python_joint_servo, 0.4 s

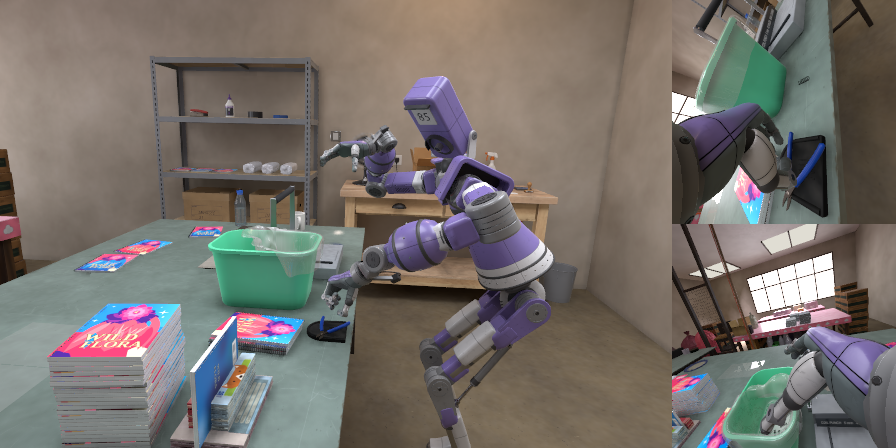R joints 106 35 -39 134 -131 88 -79, 482 -3 430, 31 73 -61, 95 -19 25, 96, tips 15 -12 123, 21 106 124, 4 106 125, -13 107 122. L joints 55 92 -53 117 70 -19 -26, 454 363 51, 34 23 -91, -60 80 -3, 13, tips 17 -27 106, 17 -67 108, 6 -44 74, -10 -40 65. Torso joints 367. Camera 356 1422 548, 9 -97 -22, -100 -10 2
right.servo_j([1.850, 0.604, -0.680, 2.334, -2.280, 1.544, -1.376])
right.gripper.move(0.096)
right.move_thumb(0.015, -0.012, 0.123)
right.move_index(0.021, 0.106, 0.124)
right.move_middle(0.004, 0.106, 0.125)
right.move_ring(-0.013, 0.107, 0.122)
left.servo_j([0.956, 1.612, -0.925, 2.043, 1.223, -0.328, -0.454])
left.gripper.move(0.013)
left.move_thumb(0.017, -0.027, 0.106)
left.move_index(0.017, -0.067, 0.108)
left.move_middle(0.006, -0.044, 0.074)
left.move_ring(-0.010, -0.040, 0.065)
torso.move(0.367)

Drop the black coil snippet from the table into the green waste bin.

left.servo_j([1.024, 1.463, -0.826, 2.078, 1.492, -0.571, -0.858])
left.move_index(0.018, -0.066, 0.108)
left.move_ring(-0.010, -0.040, 0.066)
